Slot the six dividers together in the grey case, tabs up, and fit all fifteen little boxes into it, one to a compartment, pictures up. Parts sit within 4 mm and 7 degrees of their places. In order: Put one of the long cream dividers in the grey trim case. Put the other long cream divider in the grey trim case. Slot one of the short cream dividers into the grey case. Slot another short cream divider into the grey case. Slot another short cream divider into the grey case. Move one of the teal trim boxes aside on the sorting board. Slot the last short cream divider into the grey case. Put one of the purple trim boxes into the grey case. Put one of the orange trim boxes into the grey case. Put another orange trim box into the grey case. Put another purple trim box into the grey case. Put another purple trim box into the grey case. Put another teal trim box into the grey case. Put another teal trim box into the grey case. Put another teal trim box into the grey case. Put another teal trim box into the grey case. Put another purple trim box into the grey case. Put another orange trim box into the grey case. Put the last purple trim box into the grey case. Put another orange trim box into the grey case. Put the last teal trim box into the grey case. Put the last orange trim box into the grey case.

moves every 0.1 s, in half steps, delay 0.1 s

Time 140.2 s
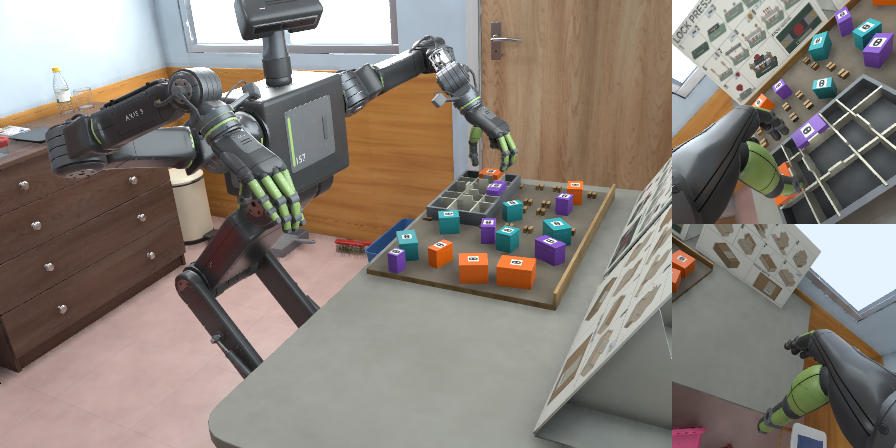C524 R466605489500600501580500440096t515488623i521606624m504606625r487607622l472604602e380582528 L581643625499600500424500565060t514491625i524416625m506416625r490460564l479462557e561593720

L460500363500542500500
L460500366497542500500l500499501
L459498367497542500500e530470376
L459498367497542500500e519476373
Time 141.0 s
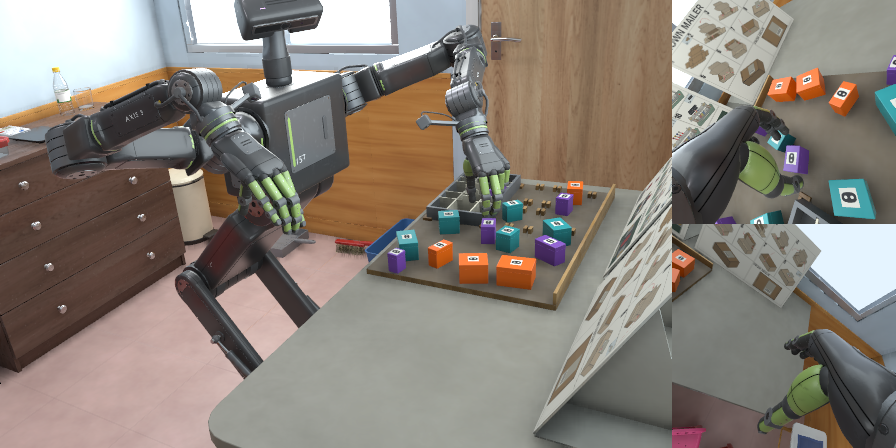C524 R466605488500600501580501440096t515488623i521606624m504606625r487607622l472604602e380582528 L564642565500600501478499597060t515491625i524416625m506415625r490460566l478461559e576580665

L463500371496540499500e475530379
L468502381497538497500e467536385
L470506394499534499500e462544397
L480514427497524500500e468538425
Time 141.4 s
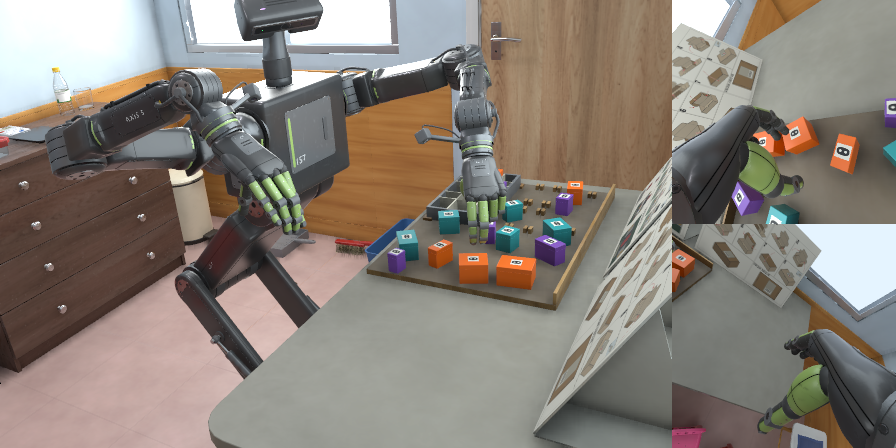C524 R466605488500600501580501440096t515488623i521606624m504606625r487607622l472604602e380582528 L556643537500600501507499600060t515491625i524416625m506415625r490460566l478461559e570586638

L491518462497512500500e481528461
L501510487499504499500
L503502500499502499500
L502498504
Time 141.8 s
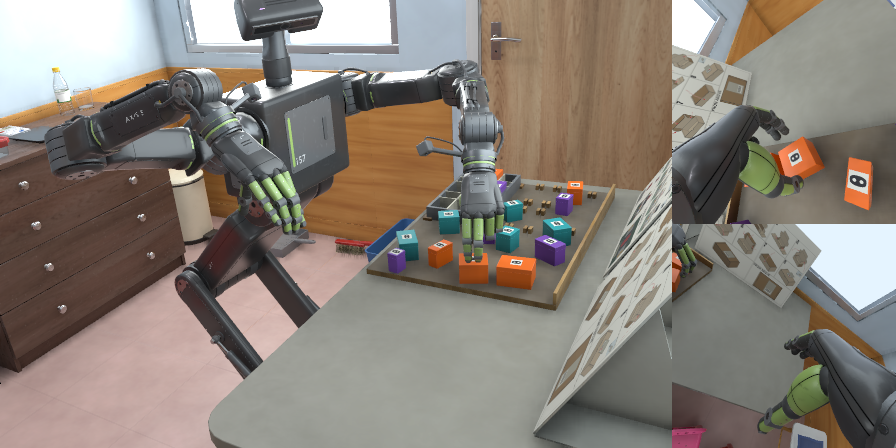C524 R466605489500600501580501440096t515488623i521606624m504606625r487607622l472604602e380582528 L554646529500600500516500599060t515491625i524416625m506415625r490460566l478461559e566592627

hold
L500500503
L500510503
L500524503i500501500
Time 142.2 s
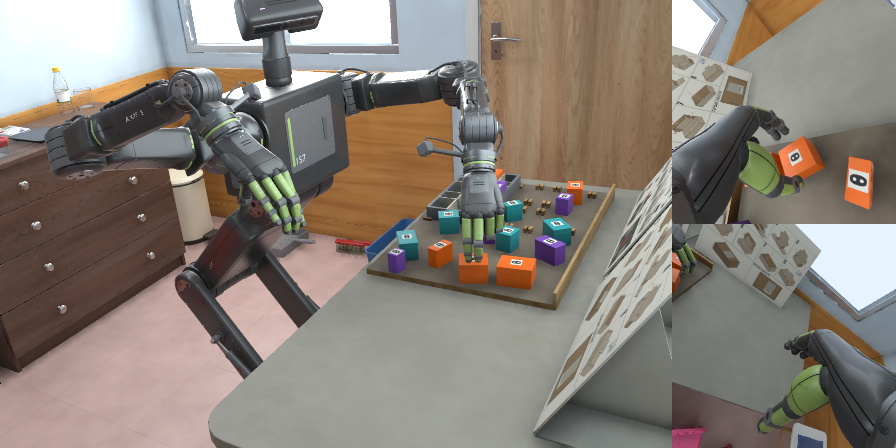C524 R466605489500600501580501440096t515488623i521606624m504606625r487607622l472604602e380582528 L554647529501600500516500599060t515491625i524416625m506415625r490460566l478461559e566593628

L500528503t501495500i500503500m500502500r500500499
L500524503i500505500m500505500r500501500
L500514503t500489500i500512500m500512500
Lt500498500i500504500m500505500
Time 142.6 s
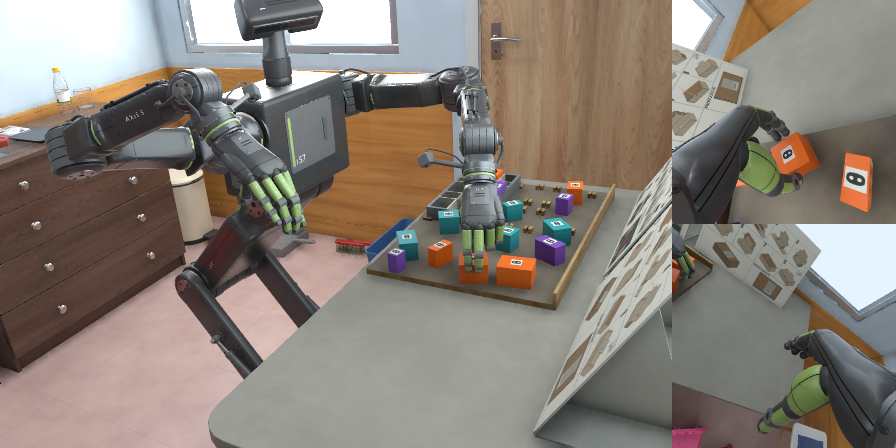C524 R466605489500600501580501440096t515488623i521606624m504606625r487607622l472604602e380582528 L554653529501600500516500599053t515487625i524419625m506419625r490460566l478461559e566596627

Lt500495500i500502500r500499499
Lt501492499i500501500m500500499r500500497l501500497
hold
L500494503t501491498i499505499m500504499r500500497
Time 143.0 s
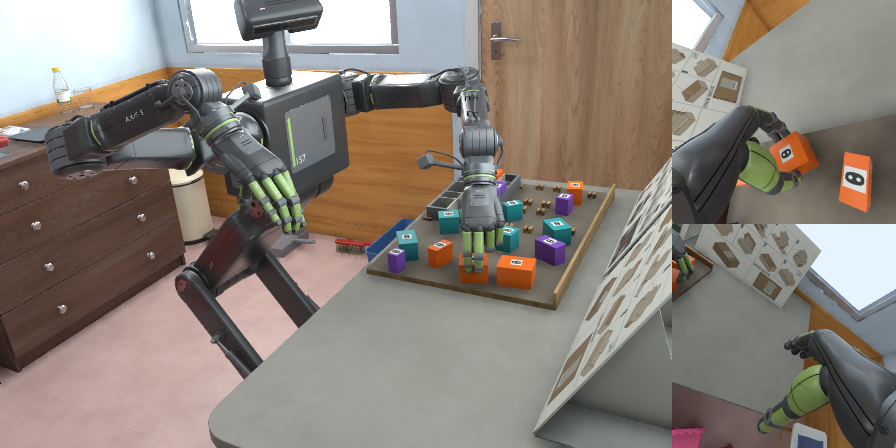C524 R466605489500600501580501440096t515488623i521606624m504606625r487607622l472604602e380582528 L554653529501600500516500599046t515483625i524422625m506422625r490460564l479461558e566596627

L499482501t500492499i499506499m500505499r500500497l501499498
L499464504t500493499i499507499r500500497l501499498
L499442513500496500500t500492499r500500497l500500498
L504428525500490500500i500505500r500500497l500500498e505448524
